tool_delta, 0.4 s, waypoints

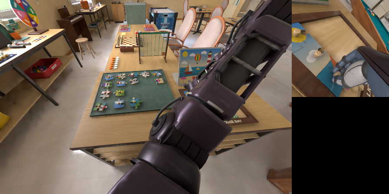R 313 479 352, 0 100 0, 97 0 23, 4, tips 12 30 105, 21 46 106, 5 48 105, -8 34 51, -18 33 47. Base. Head -60 48. Camera 509, 0 74 67, 100 0 0

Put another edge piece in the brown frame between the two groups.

R500500500500500500499t500499500i500501500m500501500r500499501l500500500 B500500500 E502500
